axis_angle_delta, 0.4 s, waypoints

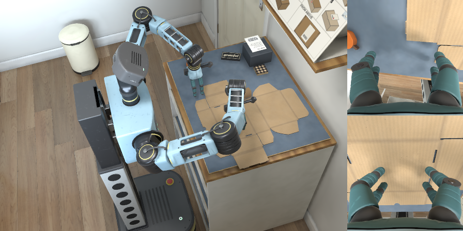R 477 -24 55, 0 -1 -100, 1 -100 1, 79, tips 19 -48 131, 19 48 131, -19 47 132, -19 -48 131. L 369 253 64, 0 14 -99, 1 -99 -14, 112, tips 19 66 131, 19 -66 131, -19 -66 131, -19 66 131. Base. Camera 70 -973 1422, 9 61 -78, 96 -26 -10

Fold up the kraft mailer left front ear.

right position: 0.0 0.0 -2.0; rotation: 0.53 0.85 0.02 0.5; gripper: 7.9; thumb: 0.0 -0.1 0.0; index: 0.0 0.0 0.0; middle: 0.0 0.0 0.0; ring: 0.0 0.0 0.0
left position: 0.1 0.1 -2.1; thumb: 0.0 0.0 0.0; index: 0.0 0.0 0.0; middle: 0.0 0.0 0.0
base: 0.0 0.0 0.0
